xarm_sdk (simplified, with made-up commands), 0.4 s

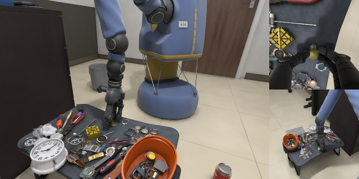R 478 -633 283, -3 -7 -100, -76 64 -2, 25, tips 0 -25 177, 15 23 178, -15 23 178. Camera 1090 -769 717, -85 34 -40, 36 93 3
arm.set_servo_cartesian([478.1, -633.1, 283.0, -179.1, -4.1, -130.2])
arm.set_gripper_position(139)
arm.move_thumb(0.0, -24.7, 177.0)
arm.move_index(15.2, 22.8, 178.4)
arm.move_middle(-15.2, 22.8, 178.4)

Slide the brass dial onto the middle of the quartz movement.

arm.set_servo_cartesian([478.7, -632.6, 279.5, -179.0, -4.0, -130.1])
arm.set_gripper_position(142)
arm.move_thumb(0.0, -25.5, 177.2)
arm.move_index(15.2, 23.0, 178.5)
arm.move_middle(-15.2, 22.6, 178.5)
